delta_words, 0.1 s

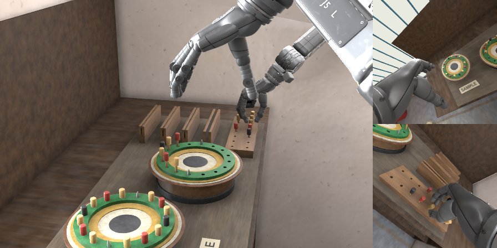R 212 548 1357, -3 100 0, -100 -3 4, 19, tips 15 30 124, 24 64 125, 6 64 125, -10 41 66, -21 39 59. L 46 225 682, 0 100 0, 98 0 -21, 96, tips 15 12 123, 21 -106 124, 4 -106 125, -13 -107 122, -28 -104 102. Base. Camera 620, 0 39 92, 100 0 0

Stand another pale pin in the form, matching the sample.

R down 6 tipaway 0 close 8t500504500i500495500m500495500r500500500l500500500 L right 0 tipaway 0 B500500500
